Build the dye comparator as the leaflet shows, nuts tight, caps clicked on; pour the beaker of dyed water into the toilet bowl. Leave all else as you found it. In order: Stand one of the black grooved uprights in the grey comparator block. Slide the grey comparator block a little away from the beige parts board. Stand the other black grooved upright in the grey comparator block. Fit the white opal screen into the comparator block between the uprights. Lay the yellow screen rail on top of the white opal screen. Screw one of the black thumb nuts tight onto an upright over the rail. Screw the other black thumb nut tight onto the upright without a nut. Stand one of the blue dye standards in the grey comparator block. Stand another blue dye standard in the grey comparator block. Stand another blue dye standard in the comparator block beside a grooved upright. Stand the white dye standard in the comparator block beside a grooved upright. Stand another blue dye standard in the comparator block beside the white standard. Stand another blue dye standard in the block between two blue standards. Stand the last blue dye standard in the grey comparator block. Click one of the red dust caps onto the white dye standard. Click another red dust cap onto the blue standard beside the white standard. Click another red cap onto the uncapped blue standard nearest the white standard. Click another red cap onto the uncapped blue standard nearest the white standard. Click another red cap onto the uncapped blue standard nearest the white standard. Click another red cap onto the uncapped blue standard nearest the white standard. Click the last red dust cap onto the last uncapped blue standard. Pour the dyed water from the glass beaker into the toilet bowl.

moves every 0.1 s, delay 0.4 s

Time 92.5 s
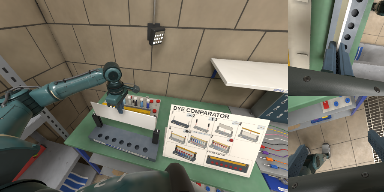C540 R601645250509594533597500474110e601566162 L471600340503600499471500404003e402560311 E515540

hold
L500499500
hold
L500502499
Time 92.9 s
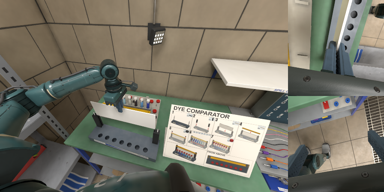C540 R601645250509594533597500474110e602566162 L471598340507600498470500405003e401559310 E515540

L500505499
L499506499500499501500
L500506499
L500505499499500499500
hold
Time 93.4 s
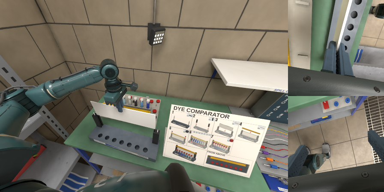C540 R601645250509594533597500474110e602566162 L471598340507600498470500405003e401559310 E515540

L500501500
hold
L500500500
L499496500498500496500
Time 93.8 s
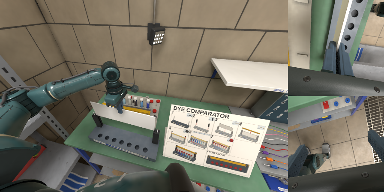C540 R601645250509594533597500474110e601566162 L471600339505600499471500404003e401560310 E515540

L498492501498500494500
L498493501498499494500
L500497500e496496498
L501500499499500499500
